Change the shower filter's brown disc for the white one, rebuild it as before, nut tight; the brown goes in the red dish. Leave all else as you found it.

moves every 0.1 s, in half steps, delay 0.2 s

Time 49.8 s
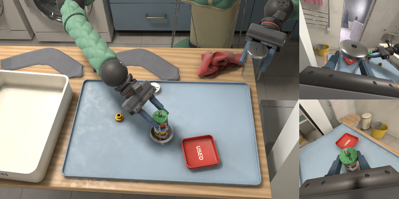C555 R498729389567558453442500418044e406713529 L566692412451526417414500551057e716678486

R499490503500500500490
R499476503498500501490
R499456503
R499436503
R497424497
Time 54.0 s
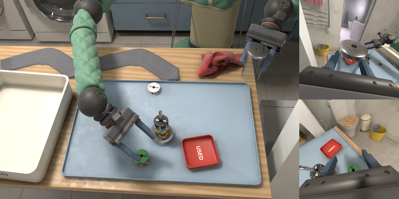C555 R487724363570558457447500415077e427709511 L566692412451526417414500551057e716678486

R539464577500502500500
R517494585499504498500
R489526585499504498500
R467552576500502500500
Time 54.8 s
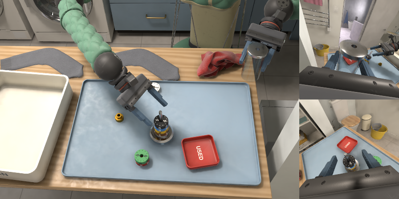C555 R493722391567557453443499418077e404710531 L566692412451526417414500551057e716678486

R487516516
hold
hold
R499498503
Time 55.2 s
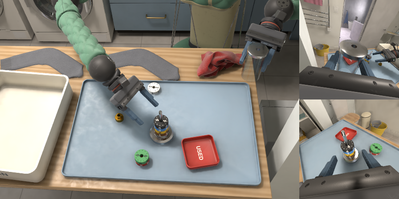C555 R487731397567557453443499418077e399716538 L566692412451526417414500550057e716678486

hold
R503498501
R519510489
R538524475500502500500e535512461
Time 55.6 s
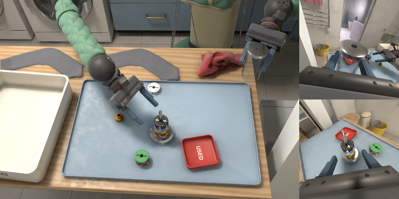C555 R487731397567558453443500418077e399716538 L566692412451526417414500551057e716678486

R548532469e542516457
R543530471e540516459
R535524479
R524514485
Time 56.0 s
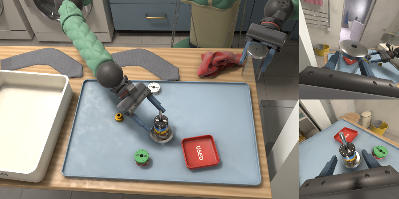C555 R494736392567558453442500419077e404717533 L566692412451526417414500550057e716678486

R512506493
hold
hold
hold
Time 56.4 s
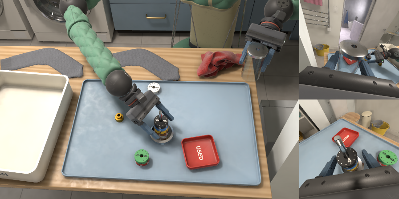C555 R500741388567558452442500419077e408718528 L566692412451526417414500551057e716678486

R499496503500500500460
R499496503500500500460
R501496502500500500460
R501496504500500500460
R499496503500500500490
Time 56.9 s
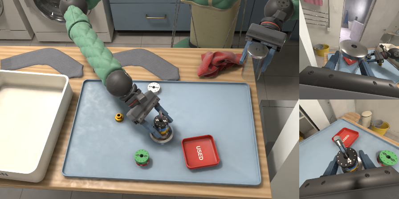C555 R500741388566558452442500419049e408718528 L566692412451526417414500551057e716678486

R499496503499500498490
R499490503499500498490
R499476503
R499456503
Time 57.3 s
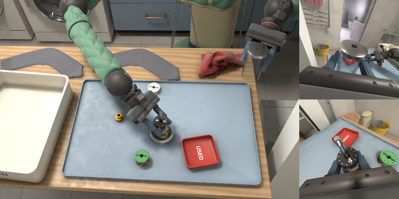C555 R500741388567557452442500419044e408719528 L566692412451526417414500551057e716678486

R499438503
R499426503
R499416503
R499416503
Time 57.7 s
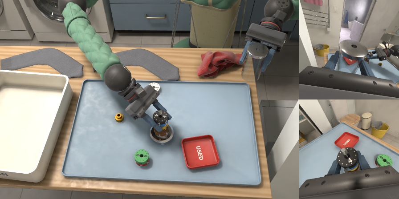C555 R500731388567557452442500419044e408715528 L566692412451526417414500551057e716678486

R499414503
R491432493
R476456470500498500500
R465494453500496500500
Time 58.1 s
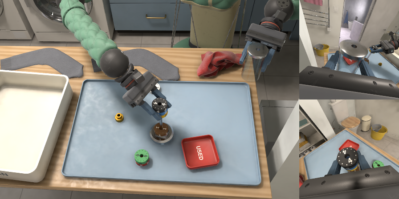C555 R500714388567557452442500419044e408706526 L566692412451526417414500551057e716678486

R458534445498494501500
R458562443498494501500
R456570446500494500500
R460574451500494500500
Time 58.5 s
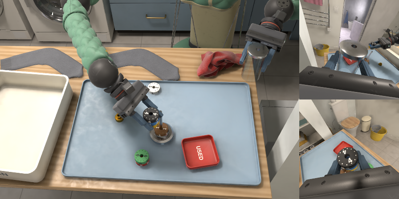C555 R492716377568557455445500416044e414706521 L566692412451526417414500550057e716678486

R468578459498496501500
R476578470498496501500
R485568488
R493550498
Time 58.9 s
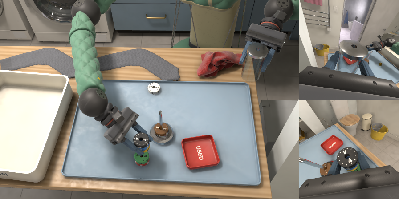C555 R484734366571557458449500414044e424715514 L566692412451526417414500550057e716678486

R497530503
R500514504
R501502502
R501500502
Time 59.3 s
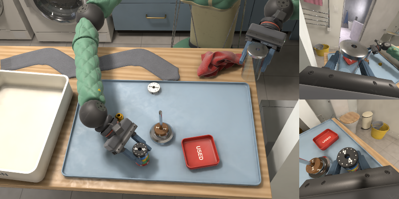C555 R483744364571557459450500414044e427721513 L566692412451526417414500551057e716678486

hold
hold
R499500503500500500533
hold
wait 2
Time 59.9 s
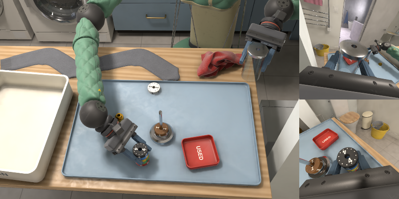C555 R483744364571557459450500414044e427721513 L566692412451526417414500551057e716678486

hold
hold
R487492511
R462488525
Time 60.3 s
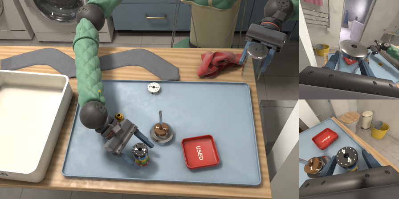C555 R483745364571557459450500414077e427721513 L566692412451526417414500551057e716678486

R443482542e465498526
R441478560500502500500
R462478576500504500500
R498480586500506500500
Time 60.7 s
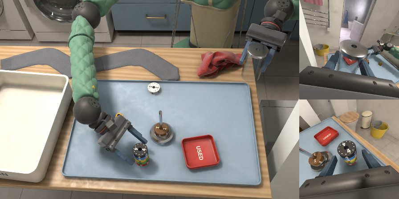C555 R476743369571558459449500414077e420721518 L566692412451526417414500551057e716678486

R534478586499506498500
R558478576499508498500
R565480561502508499500
R562482547502506499500
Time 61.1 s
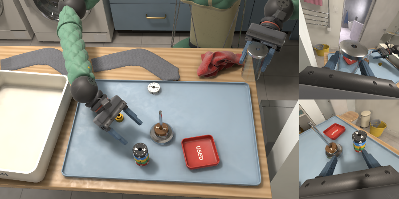C555 R475739386569557455446499416077e404721533 L566692412451526417414500550057e716678486

R545486530
R523492515
hold
hold
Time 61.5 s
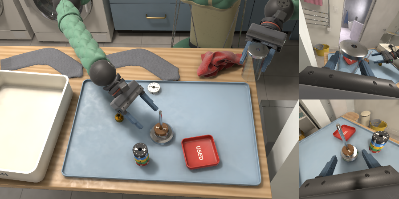C555 R487736396566558452442500419077e399718538 L566692412451526417414500551057e716678486

hold
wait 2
R501496502
hold
hold
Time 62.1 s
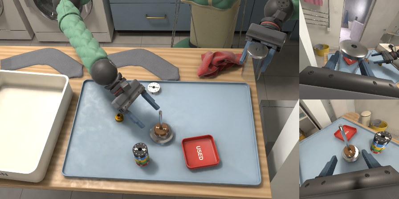C555 R488736397567557453442500419077e399718538 L566692412451526417414500551057e716678486

hold
R514508493
R529522481
R538530475
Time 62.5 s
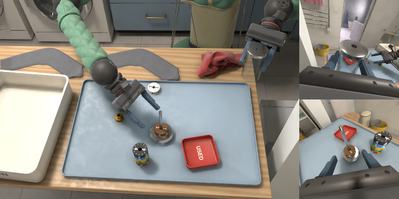C555 R488736396567557452442500419077e399718538 L566692412451526417414500550057e716678486

R533528475e534510466
R527522481e530510472
R519514489
R511508496
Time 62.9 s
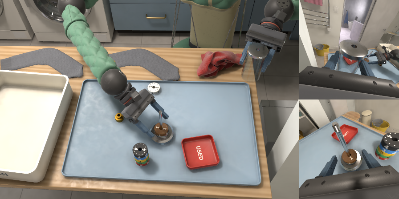C555 R496743390567557453442500419077e405720532 L566692412451526417414500550057e716678486

hold
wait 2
R499496503498500501460
R499496503498500501460
R499496503500500500460
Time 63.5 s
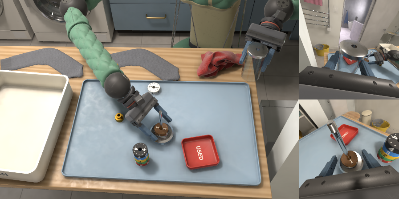C555 R498745389567557453442500419077e407721530 L566692412451526417414500551057e716678486

R499496503500500500460
R499496503500502500490
R499496503500502500490
R499488503500500500490
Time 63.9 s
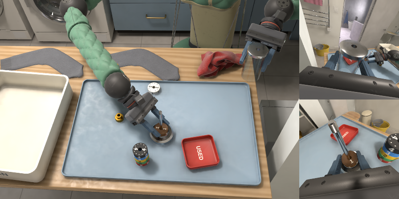C555 R498745389567557452442500419044e407721530 L566692412451526417414500550057e716678486

R499472503
R499450503
R499428503
R499414503
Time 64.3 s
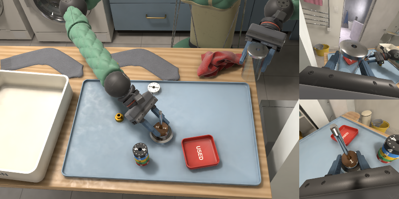C555 R498743389567558452442500419044e407720530 L566692412451526417414500551057e716678486

R499408503
R499408503
R499410503
R508424504500508500500
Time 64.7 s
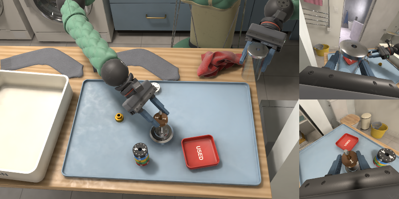C555 R498726389566558452442500419043e406712529 L566692412451526417414500550057e716678486

R524446502500520500500
R537474503500530500500
R542498504498536501500
R538516499497538499500
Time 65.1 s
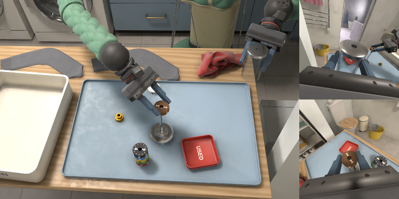C555 R500711389563558448436500423043e406701528 L566692412451526417414500551057e716678486

R532524494499538498500
R526530490500540500500
R521534488500540500500
R520538484500540500500e541508461
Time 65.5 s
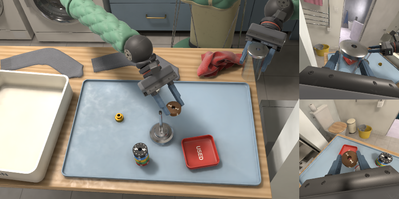C555 R509714388546557432417500444043e407691527 L566692412451526417414500550057e716678486

R515536484500538500500e543516461
R517536483500540500500
R513538484500540500500
R513542482500540500500
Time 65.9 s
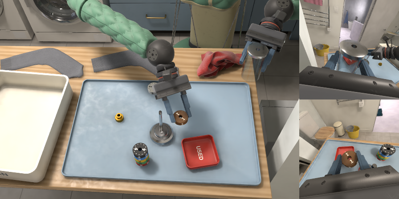C555 R513722384524557422405500470043e414691521 L566692412451526417414500550057e716678486

R513542482500540500500
R513540482500538500500e561528458
R510536486500534500500
R507524491500524500500
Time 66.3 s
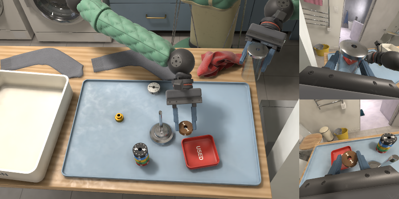C555 R516731380500557418400500500043e424697512 L566692412451526417414500550057e716677486

R501508497500512500500
R499498503
hold
hold
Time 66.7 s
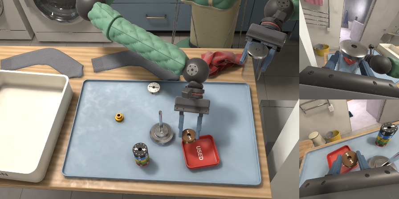C555 R518738377485557419402500518043e432700507 L566692412451526417414500551057e715678486

hold
hold
R499498503
hold
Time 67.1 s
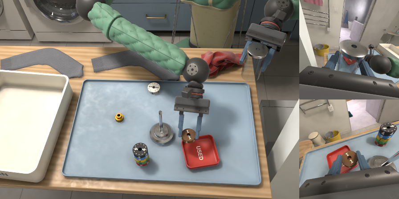C555 R518738377485557419402500518043e432700507 L566692412451526417414500550057e716678486

R496498501
hold
hold
R522504485
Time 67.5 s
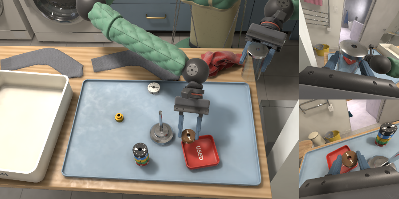C555 R518738377485557419402500518043e432700507 L566692412451526417414500550057e716678486

R543516467
R548540463
R538556469e560534471
R520550484e539530483
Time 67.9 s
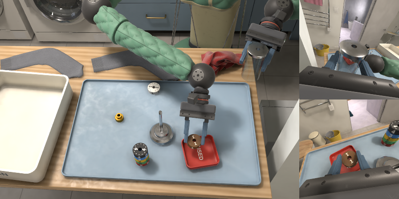C555 R524741372485558420402500518043e438702504 L566692412451526417414500550057e716678486

R506536500
R498516505
hold
R499502503
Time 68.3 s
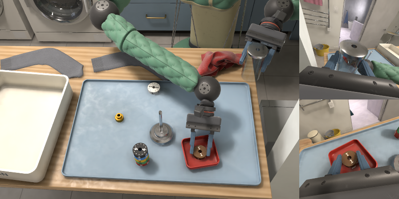C555 R527751369485557419402500518044e444707501 L566692412451526417414500551057e715677485

hold
R499502503500500500516
hold
hold
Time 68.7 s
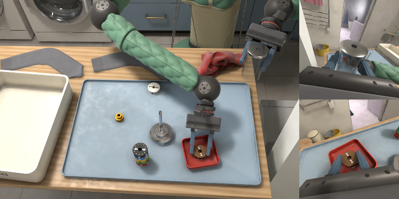C555 R527751369485557419402500518043e444708501 L566692412451526417414500551057e715677486

hold
R499490503
R498464505500498500500
R496436512500494500500
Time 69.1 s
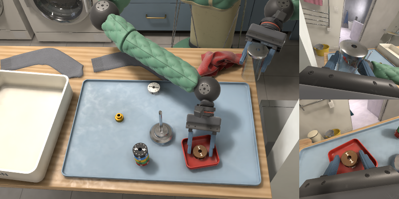C555 R527752369485557419402500518059e444708501 L566692412451526417414500551057e715677485

R485442535500482500500
R475468558500470500503
R466486568500462500500e414498551
R468496569500460500505e418494554
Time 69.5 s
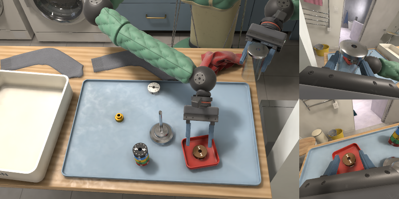C555 R525742374493557418400500509059e439703504 L566692412451526417414500551057e715677485

R470498569499462498500e421492557
R471500571500460500500 Le497496497
R469498571500460500500
R464498571502460499503
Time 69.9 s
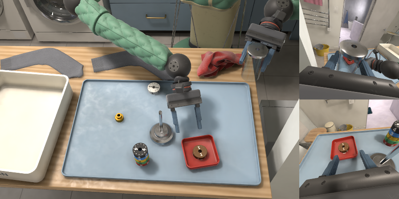C555 R519742388516557419402500480064e419701516 L566692412451526417414500551057e716678486

R461502568502460499500
R461500566500462500500
R460500564500462500500e456456553
R459498562502462499503
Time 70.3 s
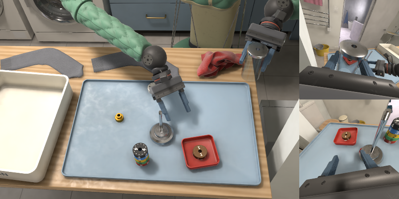C555 R511742402539557428412499453067e403696531 L566692412451526417414500551057e716677486

R458496558502464499500
R458498558499466498500e461562551
R456498559499464498500e461600555
R451502563500462500504e468598552
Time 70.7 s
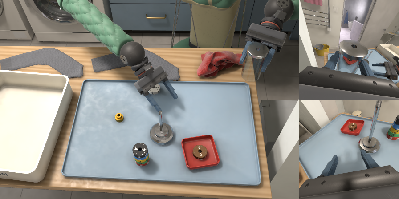C555 R502742415556558441428500431070e393688543 L566692412451526417414500551057e716676486

R450496561500460500500
R451496563500460500500
R449500564499460498500
R448498562501462497500
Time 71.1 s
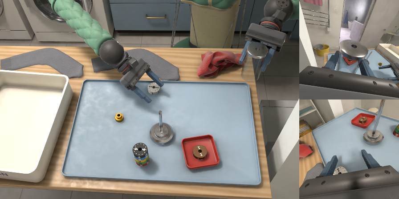C555 R491742428571558459450499413074e385705556 L566692412451526417414500551057e716677486

R448500560502464499500
R454498553500468500503
R466498536500478500500e500510504
hold
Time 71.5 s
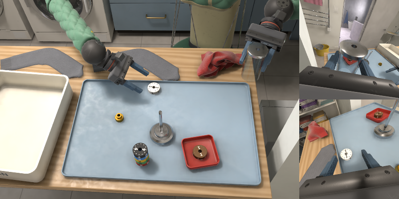C555 R480742441579557479475500403074e381714565 L566692412451526417414500551057e716677486

R500498504501496502500
hold
R499498503500500500500
hold
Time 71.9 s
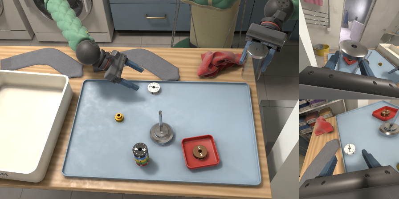C555 R478742444581557486483500402077e381715567 L566692412451526417414500550057e716677486

hold
hold
R503500501
R522514496500502500500
R542528493500504500500
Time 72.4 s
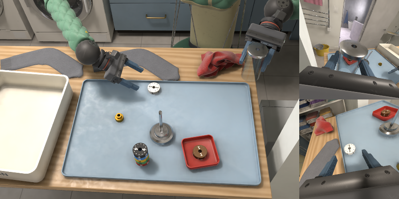C555 R477742444581557485482500402077e381715567 L566692412451526417414500551057e716677486

R552532491500506500500
R548532491500506500500
R540526492500504500500
R528518496500504500500
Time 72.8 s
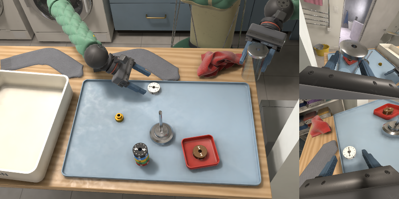C555 R485748442580557483480500402077e383718563 L566692412451526417414500550057e716677486

R516508498
hold
hold
hold
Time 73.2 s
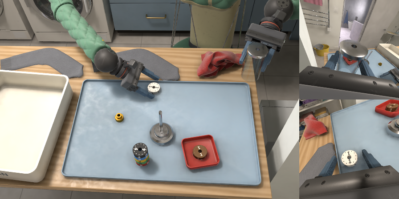C555 R492752440580558482477501403078e385720560 L566692412451526417414500551057e716677486

R498498501498500501460
R498498501498500501460
R498496501498502501460
R497494497497502499460
R497496497499502498460
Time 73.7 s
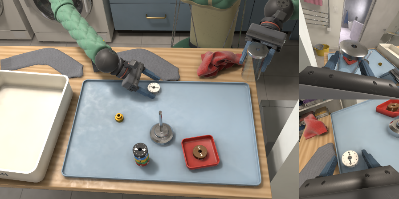C555 R492753441580558482478501402064e385720560 L566692412451526417414500551057e716677486

R497496497500504500460
R497496497498504501460
hold
hold
